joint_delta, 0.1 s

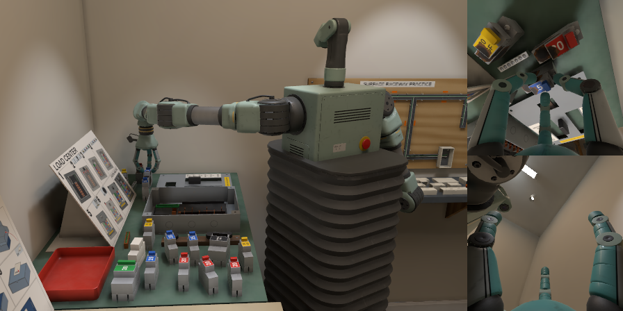R joints -19 20 -10 136 -151 -78 -24, 205 -202 345, -1 15 99, 90 -43 7, 142, tips 0 -82 147, 71 41 147, -71 41 147. L joints 85 40 -95 44 -118 99 -52, 620 435 71, 0 0 -100, 89 -45 0, 34, tips 0 24 147, 22 -12 147, -22 -13 147. Torso joints 388. Base. Camera -942 892 604, 84 -46 -29, -48 -88 1

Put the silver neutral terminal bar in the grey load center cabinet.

Rt500500500i500500500m500500500 L541503475505496543434493t500497499i496502499m503502499 B500500500
